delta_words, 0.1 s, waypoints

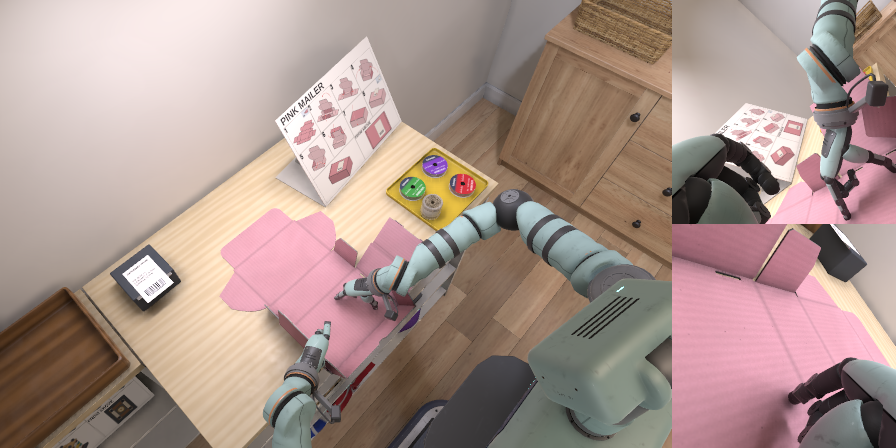R 32 1121 482, 0 100 0, -96 0 26, 63, tips 13 -12 102, 13 90 104, 5 37 63. L -42 972 320, 10 91 41, -22 42 -88, 28, tips 13 -11 90, 13 -68 92, 6 -36 63. Base. Camera 1131, -1 84 54, 100 2 0

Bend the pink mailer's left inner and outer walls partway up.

R right 2 down 14 near 1 tipaway 0 close 15t504507502i502484503m500500498 L right 36 down 3 away 38 tipaway 0t500500500i500500500m500500500 B500499500
